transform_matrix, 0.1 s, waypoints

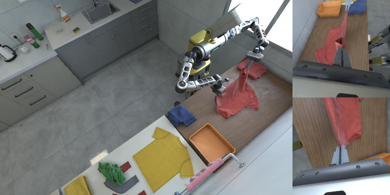R 375 -158 204, 24 20 -95, 97 -1 24, 4. L 351 186 288, 20 -72 -66, -95 0 -30, 2. Base. Camera 647 -925 1345, -48 18 -86, 55 82 -14
right matrix: -0.040 0.970 0.240 0.375 0.979 -0.009 0.203 -0.158 0.199 0.243 -0.949 0.204; gripper: 0.004
left matrix: -0.218 -0.954 0.205 0.351 -0.693 0.003 -0.721 0.186 0.687 -0.299 -0.662 0.288; gripper: 0.002
base: 0.000 0.000 0.000

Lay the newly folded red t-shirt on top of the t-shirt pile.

right matrix: -0.043 0.967 0.250 0.335 0.979 -0.009 0.204 -0.154 0.199 0.254 -0.947 0.171; gripper: 0.005
left matrix: -0.224 -0.952 0.207 0.310 -0.692 0.006 -0.722 0.181 0.686 -0.305 -0.661 0.246; gripper: 0.000
